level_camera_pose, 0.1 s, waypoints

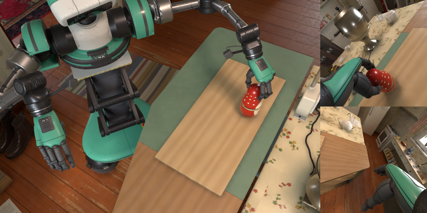R -334 738 411, 0 100 0, 35 0 -93, 96, tips 15 -12 123, 21 106 124, 4 106 125, -13 107 122, -28 104 102. L 295 848 689, -1 100 -1, -54 0 84, 48, tips 15 -16 124, 24 -79 125, 6 -79 125, -10 -42 56, -22 -41 52. Camera 1774, -6 80 60, 100 7 0
R416684353500600500535500407096t500500500i500500500m500500500r500500500l500500500 L574712422499600499446500584048t500500500i500500500m500500500r500500500l500500500

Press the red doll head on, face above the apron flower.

R417684353 L574713422498600499445500584034t502473494i498514498m500514497l501501501
